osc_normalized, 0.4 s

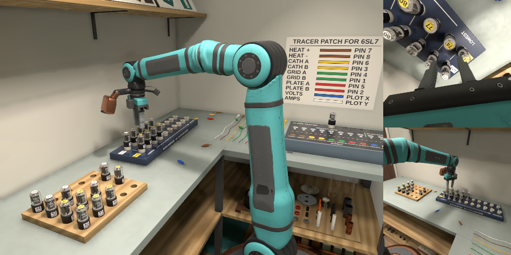R 577 -356 144, 0 -1 -100, -64 77 -1, 42. Base. Camera 227 745 514, 11 -94 -33, -99 -11 -2

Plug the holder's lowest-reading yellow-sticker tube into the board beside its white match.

[0.019, 0.614, 0.000, 0.001, -0.003, -0.047, 0.24, 0.000, 0.000, 0.000]
